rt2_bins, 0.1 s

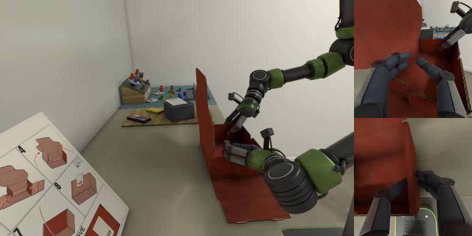R 470 -112 46, 63 14 -76, 5 -99 -14, 4, tips 0 -8 142, 12 12 144, -12 14 145. L 491 69 83, 54 -84 -8, -83 -52 -18, 14, tips 0 15 145, 12 -15 146, -12 -18 147. Base. Camera 622 647 399, 4 -93 -35, -100 -2 -6

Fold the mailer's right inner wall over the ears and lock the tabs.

0 128 127 127 140 128 128 255 128 128 128 128 128 128 128 128 128 128 128 128 128 128 128 229 128 128 128 128 128 128 128 128 128 128 128 128
